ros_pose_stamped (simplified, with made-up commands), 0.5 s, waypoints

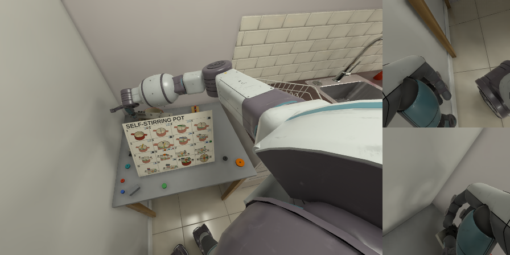R 844 -92 888, 4 1 -100, 100 -7 4, 4, tips 19 40 133, 32 73 134, 9 56 88. L 79 222 561, -45 -1 -89, -89 0 45, 30, tips 21 -33 153, 30 -83 154, 6 -83 155. Base. Head -36 51. Camera 104 -44 1533, 51 -37 -78, -59 -81 0
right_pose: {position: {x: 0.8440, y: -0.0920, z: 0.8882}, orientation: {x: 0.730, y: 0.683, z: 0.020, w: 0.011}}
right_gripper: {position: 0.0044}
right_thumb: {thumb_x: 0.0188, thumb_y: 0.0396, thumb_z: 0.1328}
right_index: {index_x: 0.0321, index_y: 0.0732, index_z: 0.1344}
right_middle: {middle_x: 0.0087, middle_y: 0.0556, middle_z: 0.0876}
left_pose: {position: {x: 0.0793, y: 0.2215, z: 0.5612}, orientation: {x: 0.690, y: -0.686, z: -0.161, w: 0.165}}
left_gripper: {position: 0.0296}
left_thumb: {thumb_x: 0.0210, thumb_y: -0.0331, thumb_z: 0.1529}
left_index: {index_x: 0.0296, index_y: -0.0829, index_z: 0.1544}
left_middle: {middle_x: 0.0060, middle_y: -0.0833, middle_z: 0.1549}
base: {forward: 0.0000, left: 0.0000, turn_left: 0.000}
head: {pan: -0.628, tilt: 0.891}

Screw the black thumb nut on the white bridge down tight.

right_pose: {position: {x: 0.8447, y: -0.0938, z: 0.8884}, orientation: {x: 0.731, y: 0.682, z: 0.020, w: 0.011}}
right_gripper: {position: 0.0141}
right_thumb: {thumb_x: 0.0192, thumb_y: 0.0337, thumb_z: 0.1326}
right_index: {index_x: 0.0316, index_y: 0.0812, index_z: 0.1349}
right_middle: {middle_x: 0.0088, middle_y: 0.0556, middle_z: 0.0878}
left_pose: {position: {x: 0.0791, y: 0.2214, z: 0.5611}, orientation: {x: 0.690, y: -0.686, z: -0.161, w: 0.165}}
left_gripper: {position: 0.0298}
left_thumb: {thumb_x: 0.0210, thumb_y: -0.0329, thumb_z: 0.1530}
left_index: {index_x: 0.0296, index_y: -0.0836, index_z: 0.1546}
left_middle: {middle_x: 0.0060, middle_y: -0.0831, middle_z: 0.1553}
base: {forward: -0.0001, left: -0.0001, turn_left: 0.000}
